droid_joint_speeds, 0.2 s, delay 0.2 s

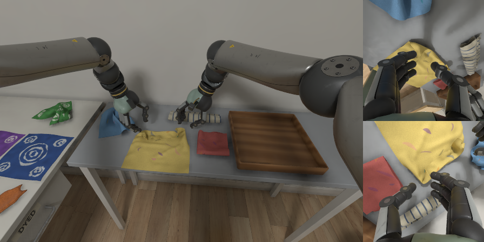R joints 104 2 -117 50 -58 44 79, 674 30 87, -5 38 -92, 34 87 34, 30, tips 0 -25 145, 23 23 146, 0 23 146, -23 23 147. L joints 111 35 -118 76 -62 30 -85, 652 219 83, 6 -29 -95, 75 -62 24, 30, tips 0 25 145, 23 -23 147, 0 -23 147, -23 -23 147. Torso joints 616. Base. Camera 141 9 551, 75 7 -66, 9 -100 0

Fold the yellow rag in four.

[0.13, -0.11, -0.21, 0.07, 0.07, 0.09, -0.42, 0.76, 0.000, 0.000, 0.000, 0.000, 0.000, 0.000, 0.000, 0.000, 0.000, 0.000, 0.000, 0.000, 0.02, 0.06, 0.09, 0.17, -0.07, -0.22, 0.45, 0.76, 0.000, 0.000, 0.000, 0.000, 0.000, 0.000, 0.000, 0.000, 0.000, 0.000, 0.000, 0.000, 0.000, 0.000, 0.000, 0.00]
